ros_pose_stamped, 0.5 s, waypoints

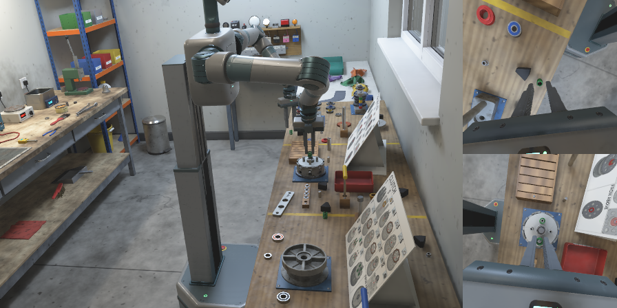R 448 -27 135, -1 20 -98, 100 0 -1, 17. L 316 518 57, 0 0 -100, -87 -50 1, 33. Base. Camera 544 -1889 953, -22 89 -40, 98 20 -10
right_pose: {position: {x: 0.4476, y: -0.0272, z: 0.1350}, orientation: {x: -0.705, y: -0.702, z: -0.070, w: 0.075}}
right_gripper: {position: 0.0174}
left_pose: {position: {x: 0.3160, y: 0.5184, z: 0.0574}, orientation: {x: 0.866, y: -0.500, z: -0.001, w: 0.003}}
left_gripper: {position: 0.0333}
base: {forward: 0.0000, left: 0.0000, turn_left: 0.000}

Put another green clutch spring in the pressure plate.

right_pose: {position: {x: 0.4477, y: -0.0288, z: 0.1034}, orientation: {x: -0.704, y: -0.702, z: -0.073, w: 0.076}}
right_gripper: {position: 0.0085}
left_pose: {position: {x: 0.3167, y: 0.5176, z: 0.0284}, orientation: {x: 0.866, y: -0.500, z: 0.002, w: -0.001}}
